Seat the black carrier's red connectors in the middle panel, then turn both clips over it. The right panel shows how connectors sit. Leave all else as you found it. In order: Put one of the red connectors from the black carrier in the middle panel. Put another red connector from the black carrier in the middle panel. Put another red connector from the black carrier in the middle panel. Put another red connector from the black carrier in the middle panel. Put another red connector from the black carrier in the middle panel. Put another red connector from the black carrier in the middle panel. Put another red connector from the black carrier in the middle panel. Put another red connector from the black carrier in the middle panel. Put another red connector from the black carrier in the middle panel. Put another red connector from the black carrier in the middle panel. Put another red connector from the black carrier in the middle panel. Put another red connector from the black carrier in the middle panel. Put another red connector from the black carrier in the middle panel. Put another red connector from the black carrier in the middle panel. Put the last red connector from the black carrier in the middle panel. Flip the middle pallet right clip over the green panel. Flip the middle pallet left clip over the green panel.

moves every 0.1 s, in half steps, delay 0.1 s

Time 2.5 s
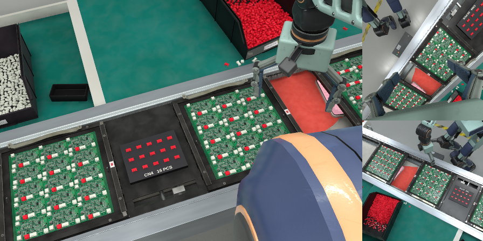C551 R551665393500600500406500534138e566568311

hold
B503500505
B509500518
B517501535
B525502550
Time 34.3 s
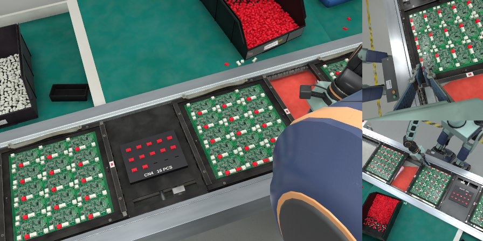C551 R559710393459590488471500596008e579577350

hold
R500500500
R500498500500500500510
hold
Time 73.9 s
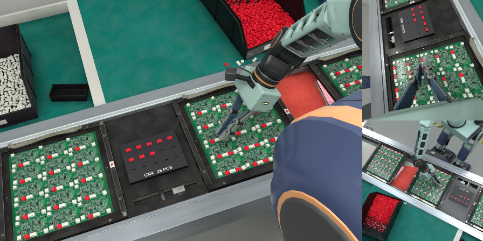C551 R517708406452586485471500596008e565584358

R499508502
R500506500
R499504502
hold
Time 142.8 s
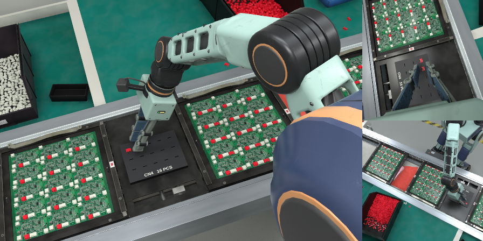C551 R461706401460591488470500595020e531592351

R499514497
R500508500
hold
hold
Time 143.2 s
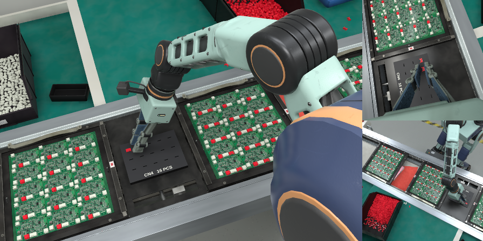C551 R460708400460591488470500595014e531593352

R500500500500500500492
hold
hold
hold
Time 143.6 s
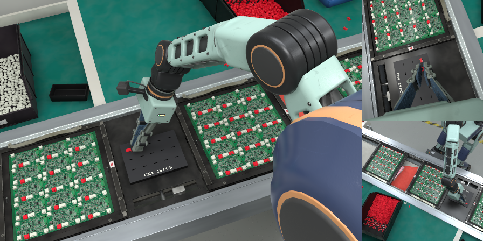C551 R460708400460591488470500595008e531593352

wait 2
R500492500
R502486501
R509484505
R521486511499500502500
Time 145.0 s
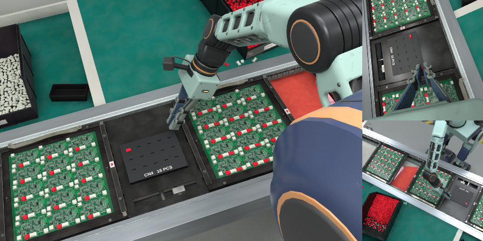C551 R489704416456589486470500595008e549591360

R585500549498500504500
R583500548
R585502549500500504500
R583502545
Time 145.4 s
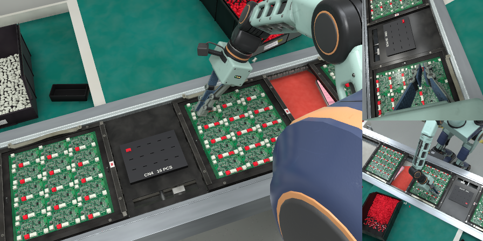C551 R508704426454588486470500595008e559595366

R574504540499500502500
R562508536499500502500
R546514528499500502500
R530518516
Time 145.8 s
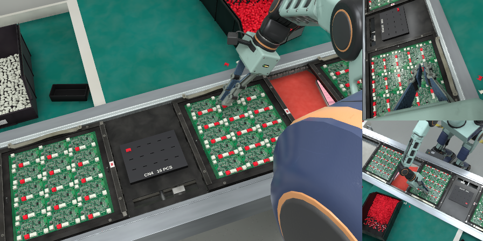C551 R523705434452587485470500595008e566600370

R516516509
R507512504500500500500
R504506502
R500502500
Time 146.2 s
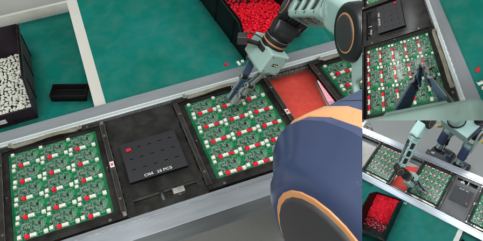C551 R526708436452586485470500595008e567602372

hold
hold
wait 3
R501504503
R501508503
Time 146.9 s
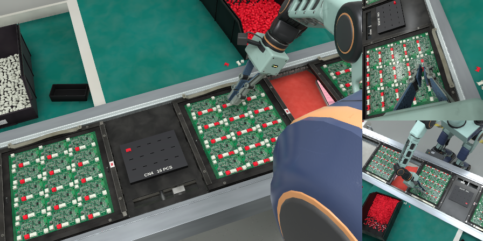C551 R526708436452586485470500595008e567602372

R502508501
R500506500
R499504502
R498502504
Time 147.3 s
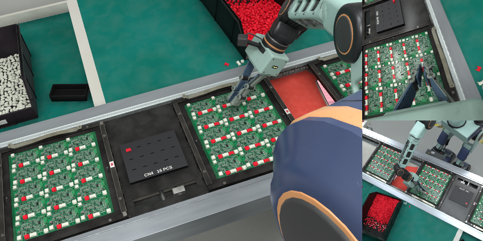C551 R526710436452586485470500595008e567603372

R497504505
R497504505
R499502502
R501502498
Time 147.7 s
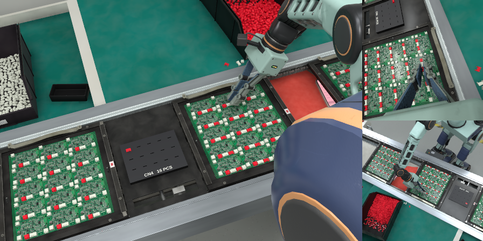C551 R526710437452586484470501595008e567604373

R502502496
R503502495
R504502497
R504502502
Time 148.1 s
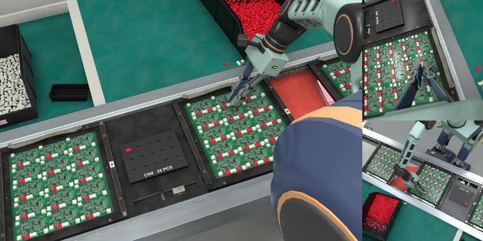C551 R526710436452586485470500595008e567603372

R504504502
R501504503501500498500
hold
hold
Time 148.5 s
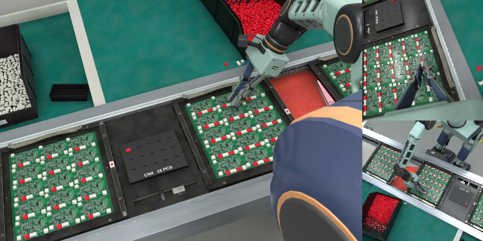C551 R527710437452587485470500595008e567604373

R498500499501500494500
R496502498504500489500
R496502498504500489500
R496502498502500492500
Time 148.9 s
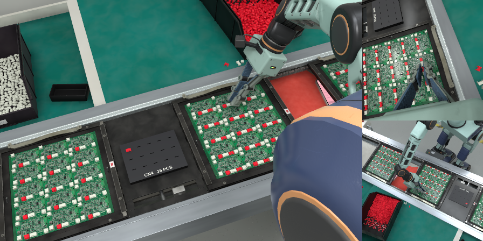C551 R526710436457589487470500595008e564602371

hold
hold
R500502500500500500500
hold
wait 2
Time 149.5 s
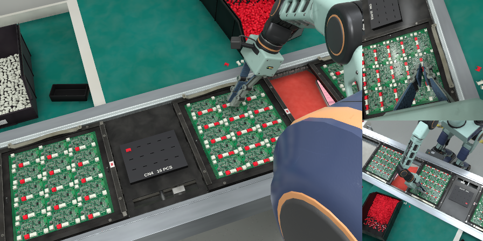C551 R526710436459591487470500595008e563601371

R500500500500500500510
hold
hold
hold
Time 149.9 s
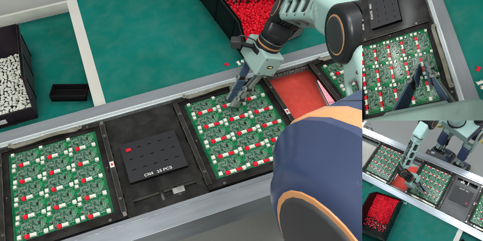C551 R526710436459591488470500595017e563601371

R498500499
R498498499
R500496500
R500496500
hold
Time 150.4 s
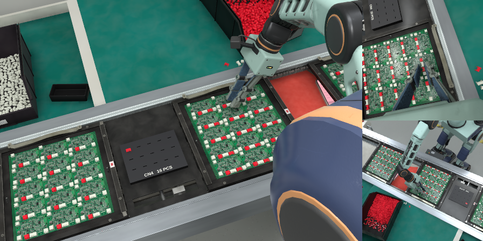C551 R526710436459591487470500595018e563601371

hold
R491486495500500500504
R481474489
R461472479
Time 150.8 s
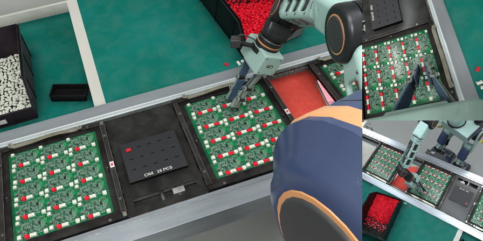C551 R525708436459590487470500595022e562599369

R446478470
R430488462
R421496457
R416500454
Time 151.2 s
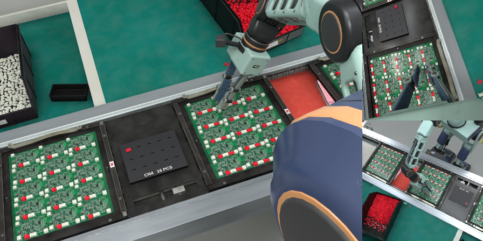C551 R512704429459591487470500595022e555594364

R419498456
R420500454
R418500453
R419500456501500498500
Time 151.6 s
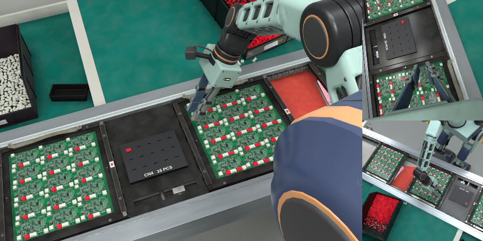C551 R494704419460591487470500595022e547591360

R419500456
R419500456
R419500456
R419500456
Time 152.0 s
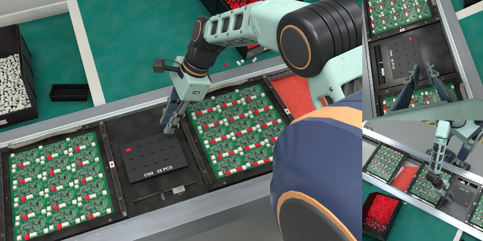C551 R476704410460591488470500595022e539591355

R419500456
R430500462
R440502467
R458504477500500500500
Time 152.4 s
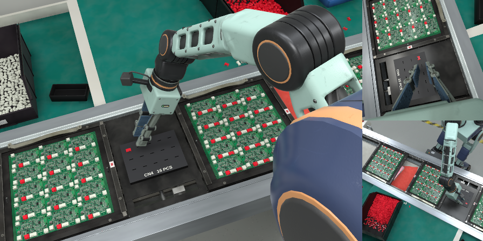C551 R460704401460591488470500595022e531592351

R472506485
R484508491
R493508496
R498504499
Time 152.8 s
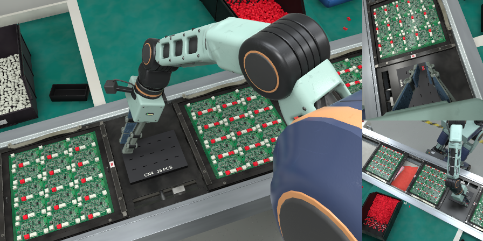C551 R454706398461591488470500595022e528594350

hold
hold
R500500500
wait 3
R501506498500500500492
R501514498
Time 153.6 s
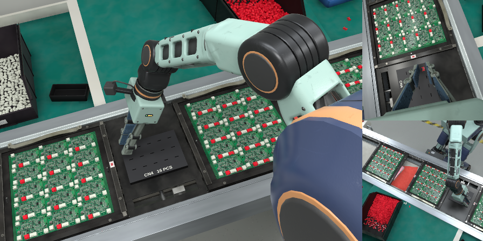C551 R454706398460591488470500595020e528594351

R501514498
R500508500
hold
hold
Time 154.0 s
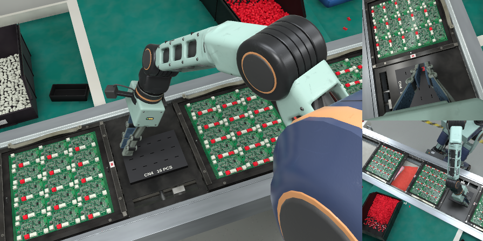C551 R454708398460591488470500595014e528595351

R500500500500500500492
hold
hold
hold
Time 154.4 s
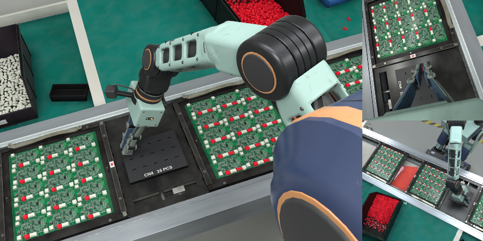C551 R454708398460591488470500595008e528595351

hold
hold
R500492500
R502484501
R509482505
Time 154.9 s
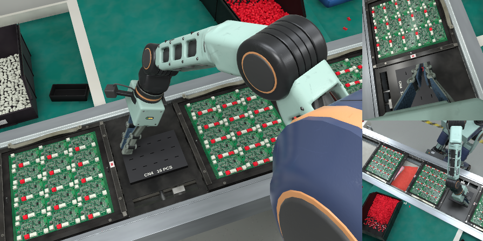C551 R454707398460591488470500595008e528594351

R521488511
R543490521499500502500
R561492531
R576494539499500502500
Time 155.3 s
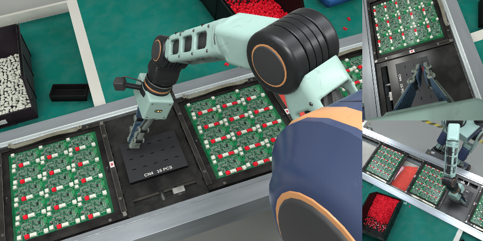C551 R463704402460591487470500595008e534592352

R586498542498500504500
R590500544
R591500545499500502500
R590500547499498502500
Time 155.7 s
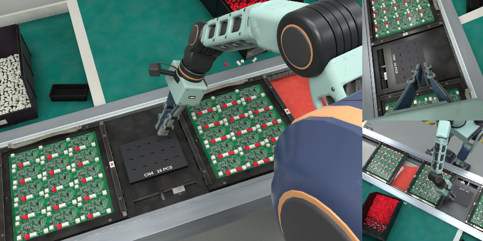C551 R482704411458590487470500595008e544590357

R592500548499500502500
R591502545498500504500
R590500544
R590502547499500502500
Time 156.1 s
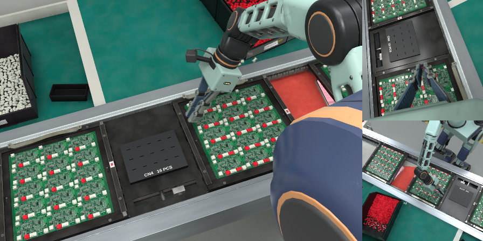C551 R502704421456588486470500595008e555592362

R589502546499500502500
R593500546499500502500
R591500545499500502500
R590500547500500504500
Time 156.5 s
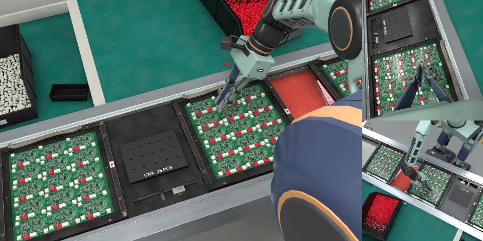C551 R522704431454588485470500595008e564596367

R589502546
R579504539499500502500
R567508532499500502500
R548514524
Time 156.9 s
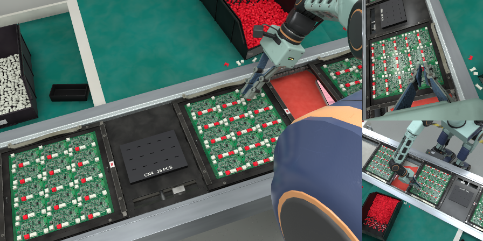C551 R539705439452586485470500595008e573603372

R532518517
R518516510
R509512505
R504506502
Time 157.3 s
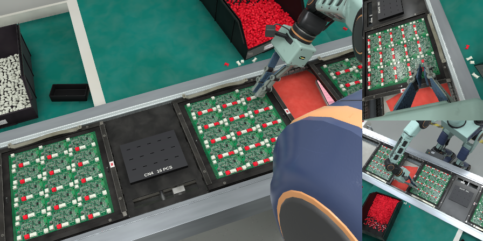C551 R544708441452586484470500595008e575607375

hold
hold
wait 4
R499504502
R498508504
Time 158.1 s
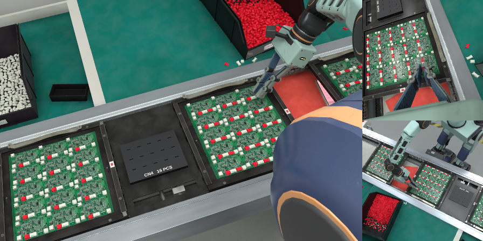C551 R544708442452586485470500595008e575607375

R499508502
R500506500
R499504502
R498502504
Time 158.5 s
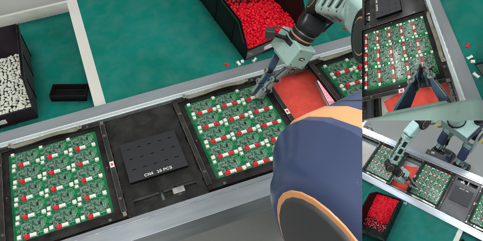C551 R544710442452586485470500595008e575608375

R498502504
R500502504
R499502502
R501502498
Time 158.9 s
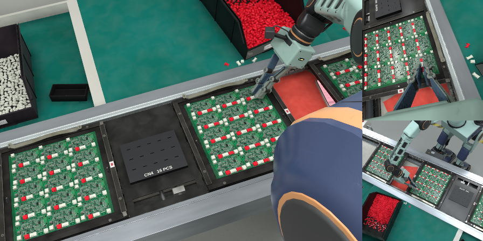C551 R544710442452586484469500595008e575609376

R502502496
R503502495
R504502497
R505502503
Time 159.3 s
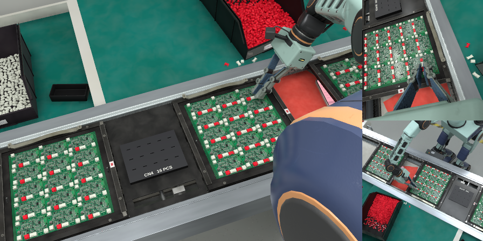C551 R544710442452586485470500595008e575608375

hold
R499504502501500498500
hold
R500500500
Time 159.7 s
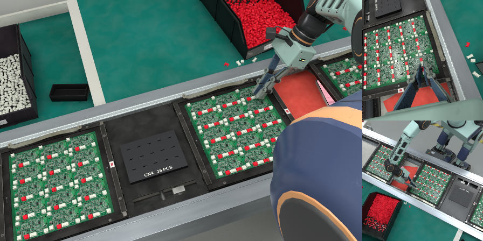C551 R544710442453587485470500595008e575608375

hold
hold
R498500499501500494500
R496500500503500490500
R496502500503500490500
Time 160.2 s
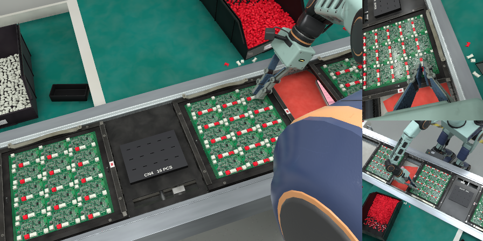C551 R544710442455588486470500595008e573607375

R496502498502500492500
R498502499501500494500
hold
hold
